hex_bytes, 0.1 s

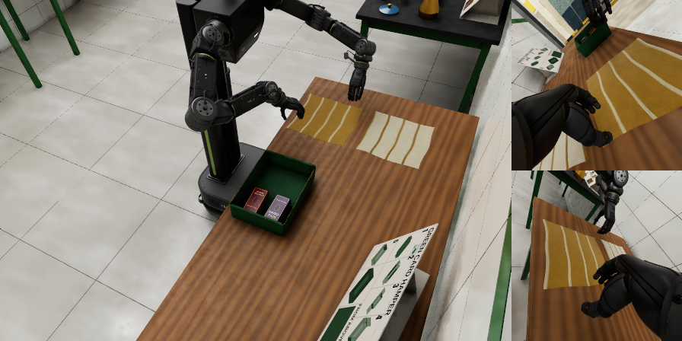R 69 1153 1297, 5 100 1, 95 -5 30, 43, tips 13 12 104, 17 68 105, 3 68 105, -11 68 102, -23 69 92. L 346 1197 1466, 0 100 0, 37 0 93, 43, tips 13 -11 105, 18 -67 106, 4 -67 105, -11 -68 102, -23 -69 92. Base. Camera 2075, -5 75 66, 100 7 0

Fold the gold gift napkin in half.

8A58BB84081180874E7408008008008008008008008008008008008008008008007E87D382F81280582F758800800800800800800800800800800800800800800800800800800
